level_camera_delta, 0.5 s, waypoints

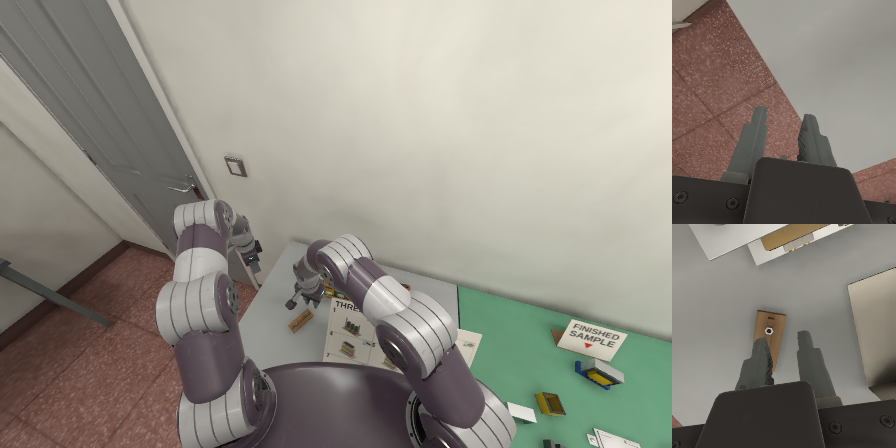R -86 798 376, 1 100 0, 91 -1 -42, 26. L -313 734 491, 1 100 -1, 51 -1 -86, 31. Base. Camera 905, 0 71 70, 100 0 0

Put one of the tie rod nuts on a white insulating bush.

R467536488500482501500 L500500500501500501500 B500500500
